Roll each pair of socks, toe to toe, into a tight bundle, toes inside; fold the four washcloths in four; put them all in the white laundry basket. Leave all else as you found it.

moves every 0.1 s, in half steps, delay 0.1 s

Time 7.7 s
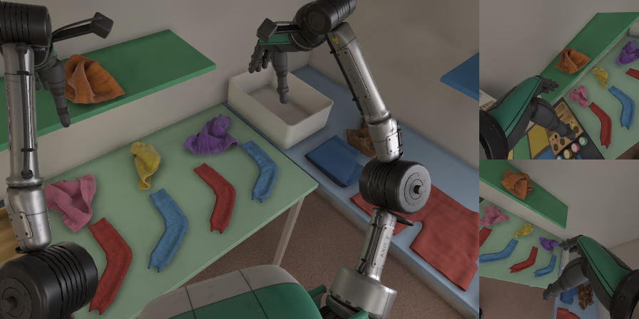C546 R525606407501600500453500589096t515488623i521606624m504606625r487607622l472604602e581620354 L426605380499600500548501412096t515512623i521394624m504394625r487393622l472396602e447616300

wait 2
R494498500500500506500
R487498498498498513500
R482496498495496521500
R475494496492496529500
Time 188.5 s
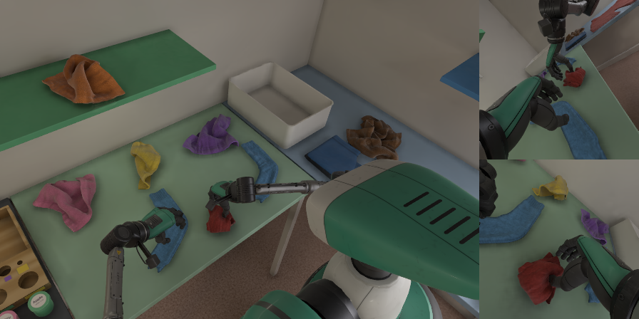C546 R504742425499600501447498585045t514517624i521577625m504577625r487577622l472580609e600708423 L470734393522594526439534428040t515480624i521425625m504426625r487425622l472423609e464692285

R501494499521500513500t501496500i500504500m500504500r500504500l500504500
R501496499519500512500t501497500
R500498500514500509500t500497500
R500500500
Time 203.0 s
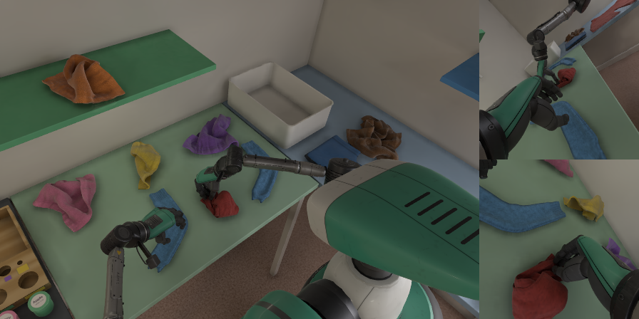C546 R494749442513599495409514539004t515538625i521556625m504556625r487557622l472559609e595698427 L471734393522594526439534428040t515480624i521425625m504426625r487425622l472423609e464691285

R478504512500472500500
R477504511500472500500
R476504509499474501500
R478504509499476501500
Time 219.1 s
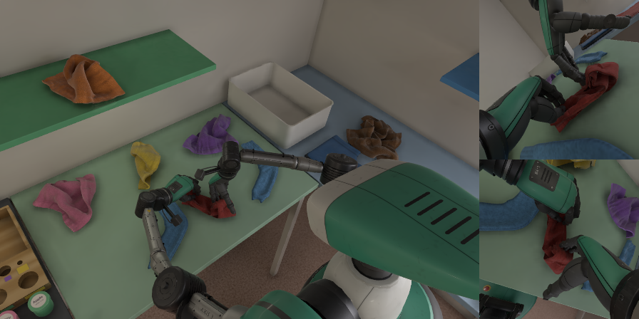C546 R508739424527587459452550572096t515488623i521606624m504607625r487607622l472604602e592694427 L482749440533586538445550434002t515461624i521444625m504443626r487443622l472441609e483701335

R521496470499506499500 L500504500
R520498468499506499500
R520498468500506500500
R518498472500504500500 Lt499507502
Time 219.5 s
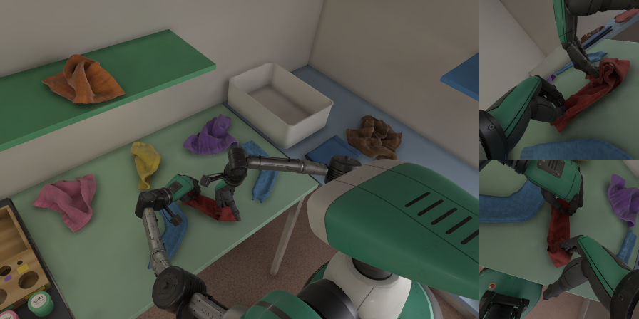C546 R513738418525587458455549575096t515488623i521606624m504606625r487607622l472604602e596696428 L482749440533586539445550434002t515461624i521444625m504443626r487443622l472441609e483701335

R511498482499502499500e507498504
R504500493 Lt499508502
R500500500
L500504500
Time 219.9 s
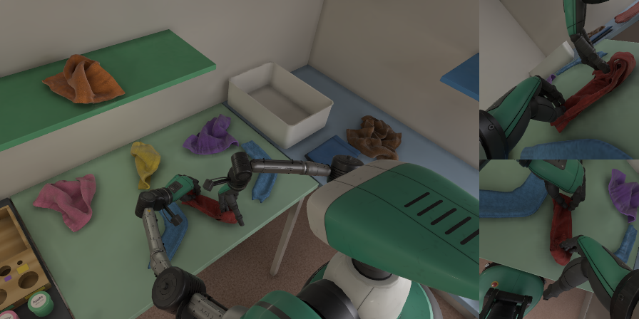C546 R515738414525587457456549575096t515488623i521606624m504606626r487607622l472604602e597697428 L482749440533586539445550434003t515461624i521444625m504443626r487443622l472441609e483701335

hold
Lt499508501
hold
R503500494500502500500
R509498483500504500500
R512498478500504500500
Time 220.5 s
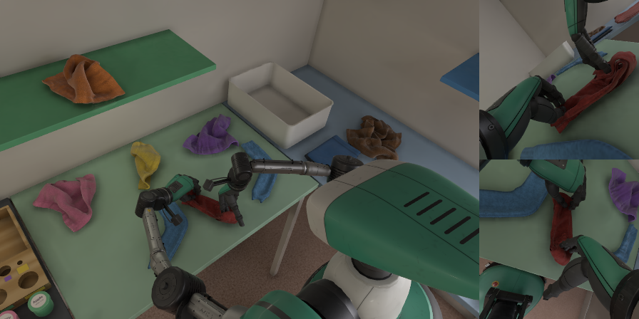C546 R515738413525587457457550576096t515488623i521606624m504606626r487607622l472604602e598697428 L482749441533586539445550434004t515463624i521444625m504443626r487443622l472441609e483701335

R514498476500504500500 Lt499508502
R512498478500504500500
R511498476499504499500
R512500475499504499500
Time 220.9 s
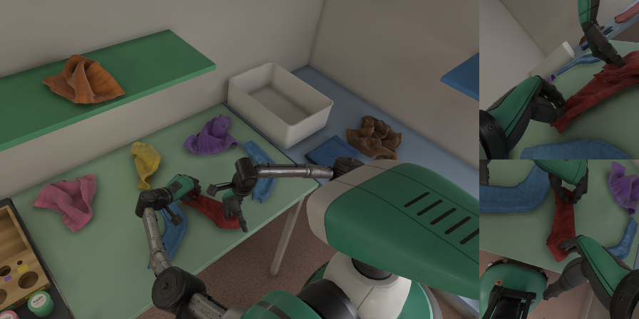C546 R518738408523587456459549577096t515488623i521606624m504606626r487607622l472604602e599698428 L482749441533586539445551434004t515463624i521444625m504443626r487443622l472441609e483701335

R512500475500504500500
R512500475500504500500
R512500475
R512500475499502499500
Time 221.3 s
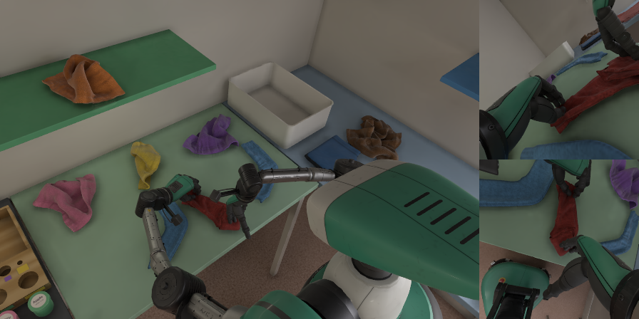C546 R521737403522587455462550578096t515488623i521606624m504606626r487607622l472604602e601700428 L482749441533586539445551434004t515463624i521444625m504443626r487443622l472441609e483701335

R512500475499504499500e504496502 Lt500507502
R509502481e504490504
R503500492 Lt500508502
hold
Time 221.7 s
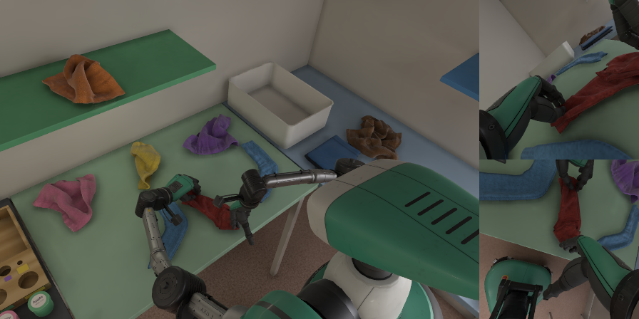C546 R523738398521587455464550578096t515488623i521606624m504606626r487607622l472604602e601699428 L482749441533586539445550434004t515463624i521444625m504443626r487443622l472441609e483700335

hold
R497488508500498500500
R494476517500496500500e497476511
R489472524500494500500e494462517
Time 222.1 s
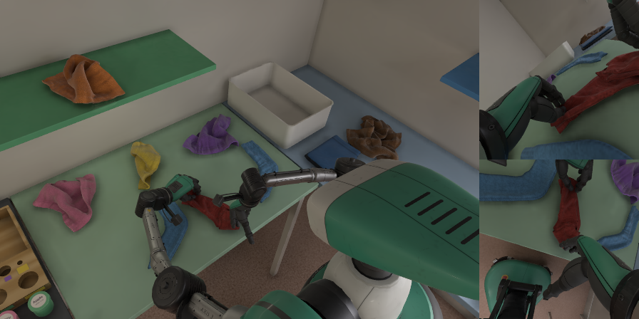C546 R522736399522586455463550578096t515488623i521606624m504606626r487607622l472604602e601699428 L482749441533586539445551434004t515463624i521444625m504443626r487443622l472441609e483700335

R483476529500494500500e492468512 L499504499t499508502
R475484537499494501500
R467492547497494500500
R460498554499492499500
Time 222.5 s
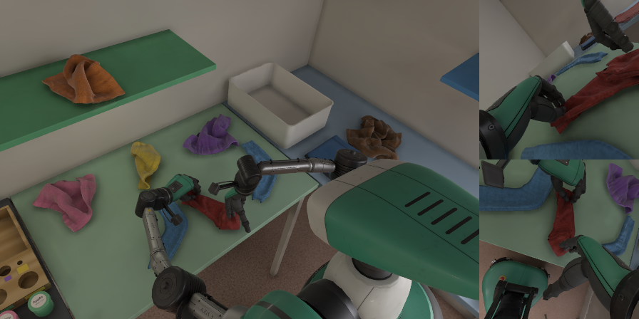C546 R518732406524586455459551576096t515488623i521606624m504606626r487607622l472604602e599692431 L482748441533586539445550434004t515463625i521444625m504443626r487443622l472441609e483700335

R457502557499492499500
R457504554497492500500 L499504499
R462508547497494500500 Lt499507501
R469512537497496500500
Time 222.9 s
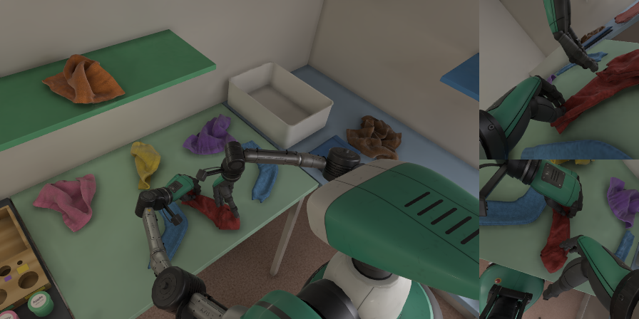C546 R509732418528585455456553572096t515488623i521606624m504606626r487607622l472604602e593690429 L482748441533586539445550434005t515463625i521444625m504443626r487443622l472441609e483700335

R478518526499498499500
R484520515497500497500
R490520507
R496520501
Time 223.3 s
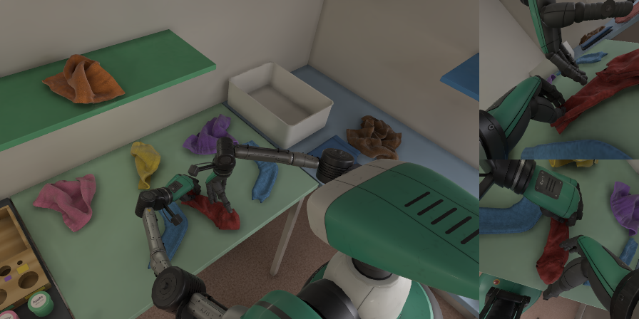C546 R505736423530583453456556570096t515488623i521606624m504606626r487607622l472604602e587690427 L482748441533586539445550434005t515463625i521444625m504443626r487443622l472441609e483700335

R501518499
R506516495
R507512490499502501500
R508508488 Lt500506501
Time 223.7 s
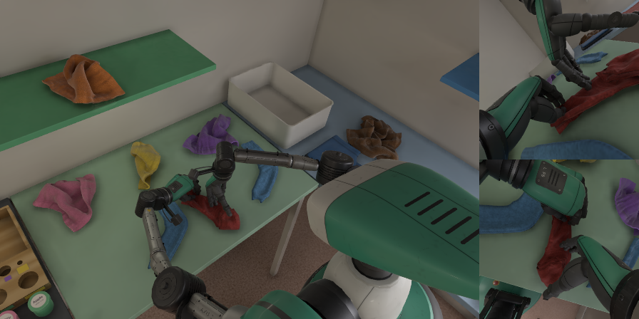C546 R506740422530583453456556570096t515488623i521606624m504606626r487607622l472604602e588691427 L482748441533586539445550434005t515463625i521444625m504443626r487443622l472441609e483700335

R510504488500502500500e511500506
R513502485
R515500484500504500500
R513502482499504499500
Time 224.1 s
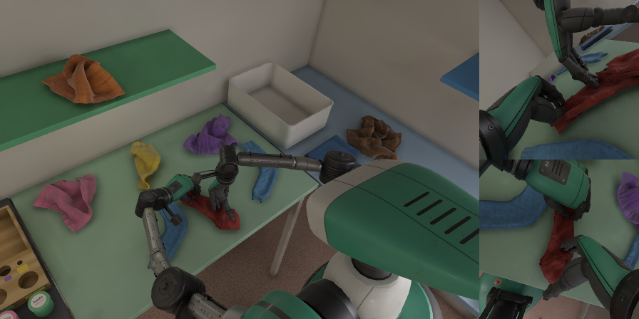C546 R508740419528583452457555571096t515488623i521606624m504606626r487607622l472604602e590692428 L482749441533586538445550434005t515463624i521444625m504443626r487443622l472441609e483701334

R513500482499504499500
R513500482
R512500481500502500500 Lt500505501
R512500481500502500500
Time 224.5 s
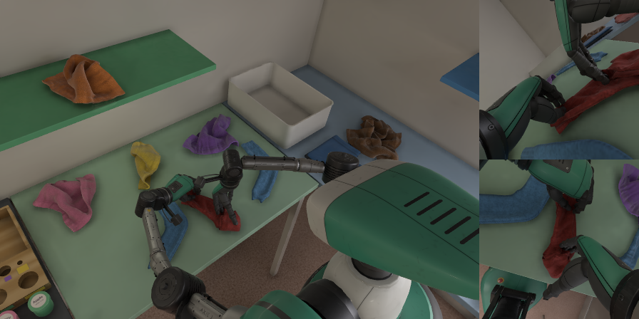C546 R511741415527583451459556572096t515488623i521606624m504606626r487607622l472604602e593693428 L482748441533586539445550434005t515463624i521444625m504443626r487443622l472441609e483701334

R512500481500504500500
R512500481
R511498482499502499500
R506498489499502499500
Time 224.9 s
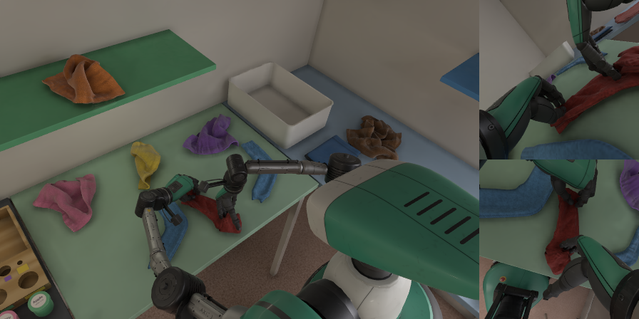C546 R513741411526583451460556573096t515488623i521606624m504606626r487607622l472604602e595695429 L482749441533586538445550434005t515463624i521444625m504443626r487443622l472441609e483701334

L500504500t500504501
hold
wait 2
R501502504500504500500t500502501i500496502r501495500l500497502
R504502507500506500500t500506502i500494502m500498500r501492500l500495503 Lt500504502
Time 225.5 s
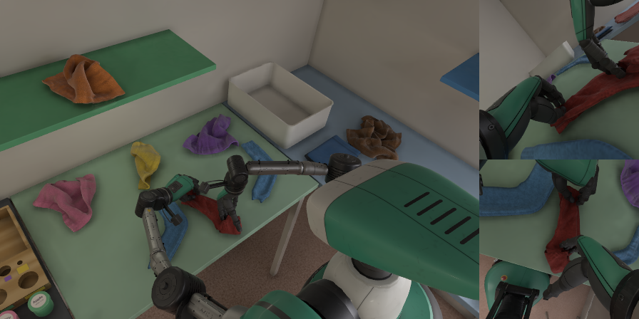C546 R514740410526583450461556573096t515488623i521606624m504606626r487607622l472604602e595695429 L482749441533586538445550434004t515463624i521444625m504443626r487443622l472441609e483701335

R505502509500508500500t500504501i500496501m500495500r500496500l500497502
R504502510500508500500t500506501i500497500r500496500l500497502
R503504509501508499500i500499499m500495500
R503504506501508499500t500505500i500502499m500495500r500496500l500497502
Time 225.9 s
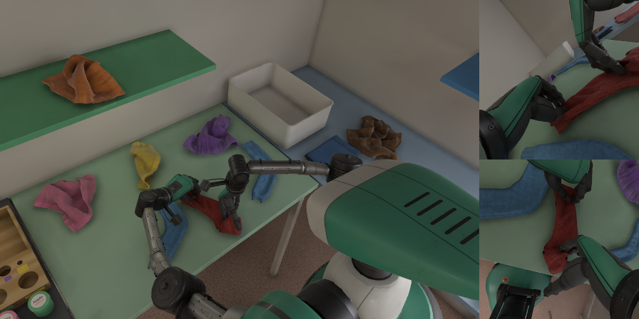C546 R515741411524583449465556575092t515493624i521598627m504602625r488601622l472600605e597695429 L482748440533586539445550434004t515462625i521444625m504443626r487443622l472441609e483701335

R503504503500506500500m500495500r500497500
R501502501500504500500t500504500i500501498m500495500r500496500l501497501
R500502500500504500500t500503500i500499499m500495500l500498501
R499502496500504500500t500503501i500505499m500499500r500499500l500501500 Lt499504500
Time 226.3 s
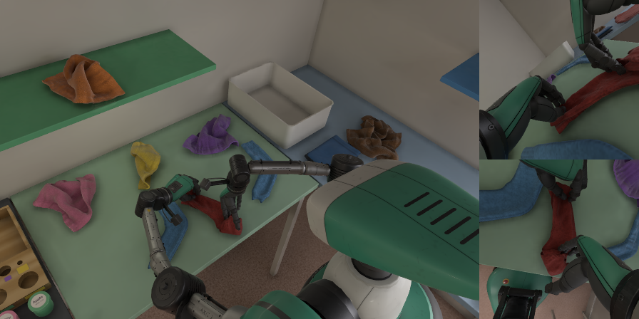C546 R515742412521583449468556577083t515499625i521596627m504597625r488596622l472595607e597696429 L482748441533586538445550434004t515462625i521444625m504443626r487443622l472441609e483701335

R499504496500504500500t500501500i500503499m500498500r500499500l500499500
R499504496t500503500i500496499m500495500r500496500l500497501 Lt499505500
R500504497500504500500t500501499
R502504496t500502499i500495498m500495500r500496500l499498500
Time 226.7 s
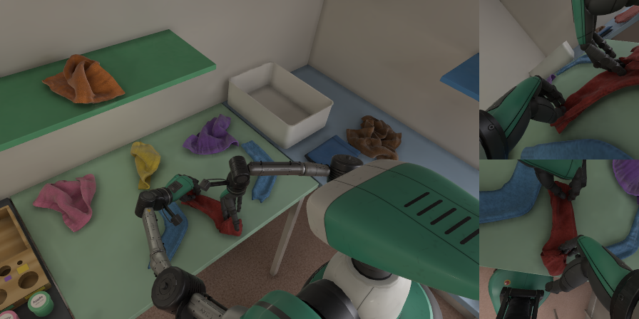C546 R515742412520583448470556578078t515501625i521596627m504593625r488593622l473590609e597696429 L482749440533586538445550434004t515463624i521444625m504443626r487443622l472441609e483701335

R502502496t500503500i500493499m500495500r500496500
R499502496t500505500i500496500m500495500r500496500l499498500 L500504500t500499500i500501500m500502499r500505500l500505500
R499504496t500506500i500495500m499495500r500496500l499500499 Lt501494499i500503499m500503499r500506500l500506500
R500504497i500495500m499495500r500495500l499501499 Lt501491497i500505498m500504498
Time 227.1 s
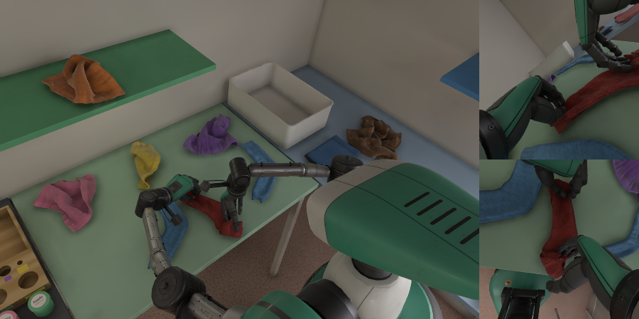C546 R515743411519583448471556578067t515505624i521587625m505586625r488588622l473584610e597697428 L482749441532586538445550434004t515463624i521444625m504443626r487444622l472442609e483701335

R502502496t500505500m500496500l499503498 L501502499r500503500
R502502496t500505500i500495500m500495500r500495500l499508498 L501500499t500498499i500502499l500501500
R502502496t500505500i500495500r500495500 L500502500i499501500
R500502497t500501500i500499500m500499500r500494500
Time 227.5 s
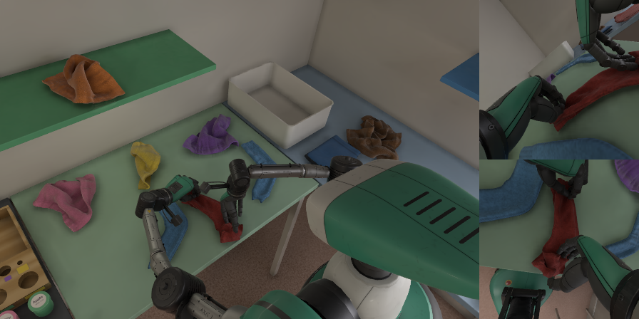C546 R515744410519583448472556578055t515511624i521582625m504581625r488583622l473584611e597697428 L482749440532586538445550433000t515456622i521447624m504447624r487449622l472447609e483701334

R500502497t500506500i500497500m500498500r500494500 L500500500m500500501
Rt500502500m500499500r500499500l500499500 L500502500t500501501
Rt500504500m500498500r500497500l501493500 Li500501500
Rt500499500m500501500r500502500l500491500 L500502500t500502501r500501500l500501500
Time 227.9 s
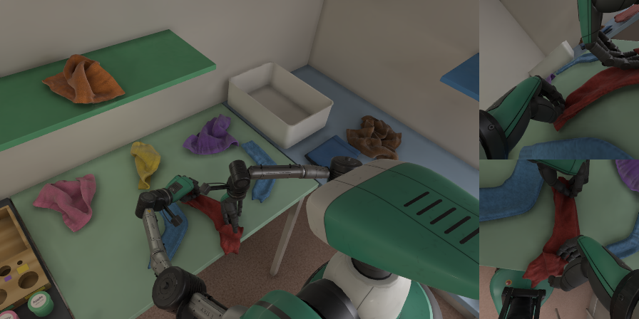C546 R515744409519583448472556578047t515516624i520579625m504578625r488576622l472590609e597697428 L482750440533586538445550434000t515457622i520446625m504447625r487449622l472447609e483701335

Rm500501500l500494500 Lt500503501
Rm500501500 L500504500i500501500
Lt500504501
Rt500499500i501501500m500501500r500502500l500501500 Lt500505502
R500500494500502500500
R500498486i500501500 Li501500500m500499500
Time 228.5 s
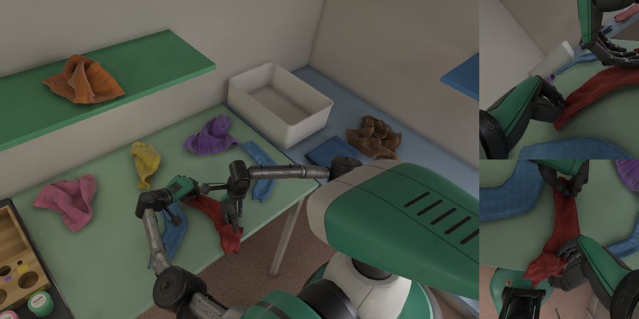C546 R515744409519583448471556578048t515515624i521578625m504579625r488579622l472581609e597697428 L482750440533586539445550434000t515457622i521445625m504447625r487450622l472448609e483701335

R501498480500504500500t500498500i500502500m500502500r500502500l500502500 Lr500501500l501501500
R501498480t500499500i500501500m500501500r500501500l500501500
R501498480500504500500t500497500i500503500m500503500r500503500l500502500
R501498480t500499500i500501500m500501500r500501500l501500500 Li499501500
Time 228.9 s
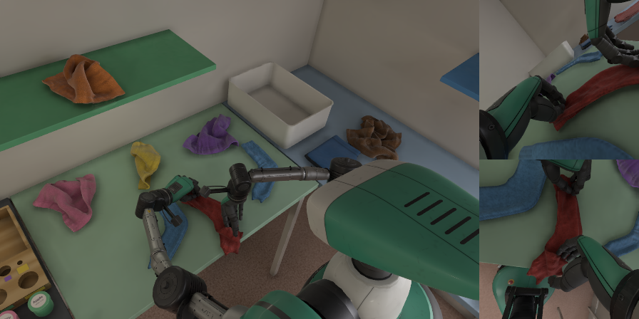C546 R515744406518583447473556579051t515514624i521580625m504581625r488581622l472583609e597698428 L482750440533586539445550434000t516457623i522445626m504446625r487451622l473449609e483701335

R502498479500502500500t500496500i500503500m500503500r500503500l500503500
R502498479501502501500t500499500i500501500m500501500r500501500l500501500e497496500
R499498479501504501500t500496500i500503500m500503500r500503500l500503500 Lm500501500
R499496479503504500500t500499500i500501500m500501500r500501500l500501500
